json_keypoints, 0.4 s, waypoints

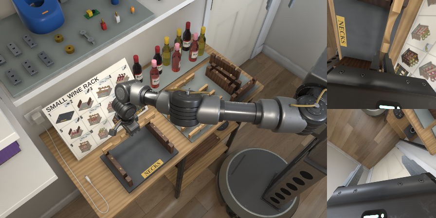R 431 -420 291, 0 0 -100, 68 74 0, 110. L 609 542 121, 0 0 -100, 98 -18 0, 11. Base. Camera 135 903 1216, 34 -42 -84, -78 -62 0
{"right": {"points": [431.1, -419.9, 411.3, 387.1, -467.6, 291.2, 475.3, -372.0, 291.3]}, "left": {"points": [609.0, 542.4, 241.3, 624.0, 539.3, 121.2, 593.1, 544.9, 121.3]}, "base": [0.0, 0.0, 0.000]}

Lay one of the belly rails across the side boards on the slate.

{"right": {"points": [431.0, -420.4, 411.1, 387.0, -468.0, 291.1, 475.1, -372.4, 291.2]}, "left": {"points": [609.9, 550.0, 231.2, 619.7, 548.4, 111.2, 599.8, 552.0, 111.2]}}
